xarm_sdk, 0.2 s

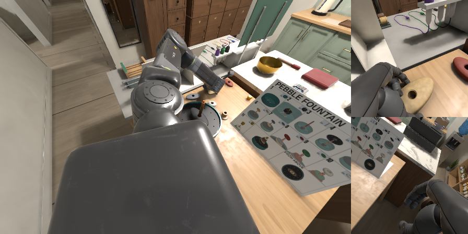R 350 -299 303, -4 13 -99, 94 33 0, 30, tips 15 24 124, 24 69 125, 6 70 125, -10 40 66, -22 40 60. L 434 604 17, 46 8 -88, 16 -99 0, 41, tips 15 -8 124, 15 -84 125, 6 -44 74, -10 -41 66, -22 -40 59. Base. Head 75 56. Camera 9 69 605, 14 53 -83, 96 -26 0
right.set_servo_cartesian([349.7, -298.9, 303.3, 179.8, -8.1, 109.5])
right.set_gripper_position(268)
right.move_thumb(15.1, 24.1, 124.2)
right.move_index(23.7, 69.2, 125.3)
right.move_middle(6.2, 69.5, 125.4)
right.move_ring(-9.8, 40.4, 65.7)
right.move_little(-21.6, 39.6, 59.5)
left.set_servo_cartesian([433.5, 603.7, 16.8, -179.9, -28.1, 9.2])
left.set_gripper_position(364)
left.move_thumb(14.9, -7.6, 124.4)
left.move_index(14.7, -83.9, 125.4)
left.move_middle(6.1, -43.6, 74.0)
left.move_ring(-10.3, -40.6, 66.3)
left.move_little(-21.8, -39.5, 59.1)
base.move(0.0, 0.0, 0.0)
head.move(74.8, 56.3)

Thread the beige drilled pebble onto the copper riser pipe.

right.move_thumb(15.0, 23.5, 123.9)
right.move_index(23.7, 68.9, 125.3)
right.move_ring(-9.8, 40.4, 65.5)
right.move_little(-21.6, 39.7, 59.3)
left.set_servo_cartesian([433.5, 603.8, 16.6, -179.9, -28.1, 9.2])
left.set_gripper_position(315)
left.move_thumb(14.9, -11.5, 124.4)
left.move_index(14.7, -78.9, 125.4)
left.move_middle(6.1, -43.9, 73.3)
left.move_ring(-10.3, -40.6, 66.4)
left.move_little(-21.4, -39.5, 58.5)
base.move(-0.2, -0.1, 0.0)
